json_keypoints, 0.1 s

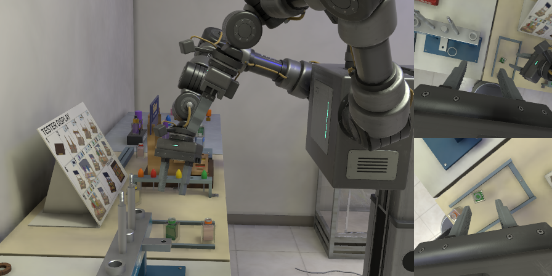R 518 128 127, 14 34 -93, 92 -39 0, 48. L 457 290 332, 42 0 -91, 0 -100 0, 62. Base. Camera 416 1228 529, 2 -97 -24, -100 -2 2
{"right": {"points": [501.0, 87.5, 238.9, 486.6, 141.8, 127.5, 549.7, 115.1, 127.4]}, "left": {"points": [405.9, 290.6, 441.1, 456.9, 249.5, 332.6, 456.8, 331.2, 332.3]}, "base": [0.0, 0.0, 0.000]}

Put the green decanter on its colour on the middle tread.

{"right": {"points": [499.9, 117.3, 209.0, 482.4, 171.0, 97.7, 547.2, 148.9, 97.9]}, "left": {"points": [405.8, 290.5, 441.1, 456.8, 249.3, 332.6, 456.8, 330.9, 332.3]}, "base": [-0.2, 0.0, 0.000]}
